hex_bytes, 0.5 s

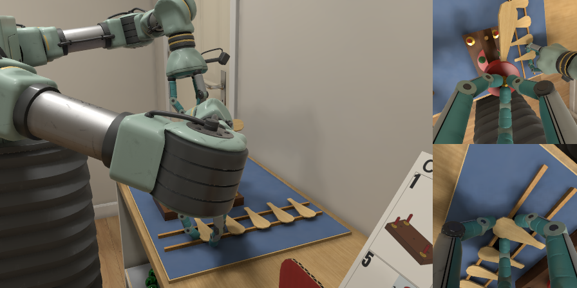R -15 422 657, -1 100 0, -39 0 92, 34, tips 0 -23 146, 22 12 146, -23 12 146. L -48 211 827, 18 96 -23, 59 -29 -75, 8, tips 0 11 147, 10 -6 146, -11 -6 146. Base. Camera 447, 0 32 95, 100 0 0

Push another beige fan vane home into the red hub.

7D881362181A7757F1DF78008107F97E97F67F581C7F57F4800800800800800800FFF800800800800800800800800800800800800
